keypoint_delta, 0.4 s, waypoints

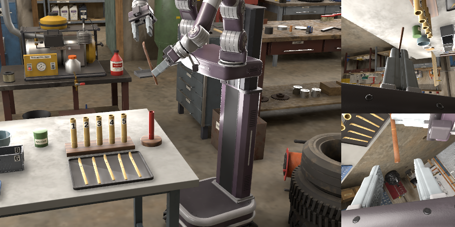R -105 327 1733, 11 65 -75, 89 -40 -20, 50. L -48 461 1662, -72 69 11, -29 -16 -95, 2. Camera 1584, 1 36 93, 100 -2 0

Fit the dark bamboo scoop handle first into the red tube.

R508539462515494497486507503 L500500500501501504499500495
